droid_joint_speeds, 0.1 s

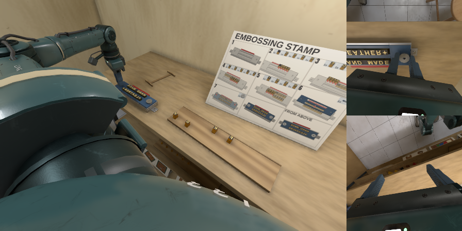R joints 41 112 -14 123 -60 103 -153, 260 -404 257, 0 0 -100, 0 100 0, 110. L joints 96 101 -101 75 90 -85 -29, 273 683 48, -1 0 -100, 7 100 0, 25. Torso joints 335. Base. Head 49 47. Camera 81 61 443, 45 52 -73, 76 -65 0

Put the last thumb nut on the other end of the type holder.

[0.01, 0.00, -0.01, 0.00, 0.00, 0.00, 0.00, 0.00, -0.15, -0.02, 0.10, -0.01, 0.02, 0.01, -2.01, 1.00, 0.001, 0.000, 0.000, 0.00, 0.00, 0.00]
